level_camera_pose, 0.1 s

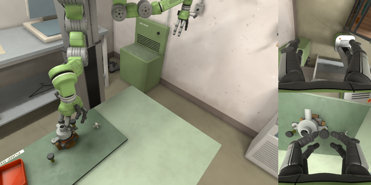R -240 622 487, 0 100 0, 55 0 83, 32, tips 19 -24 146, 18 24 146, -18 24 147, -18 -24 146. L 345 458 1258, 0 100 0, -52 0 -86, 126, tips 18 74 147, 18 -74 147, -18 -74 147, -18 74 147. Base. Camera 745, 5 65 75, 100 -8 0
R440655372500600500555500583032t500500500i500500500m500500500r500500500 L586614565500600500448500414126t500500500i500500500m500500500r500500500 B500500500

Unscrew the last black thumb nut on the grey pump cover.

R439655371500600501585500553032
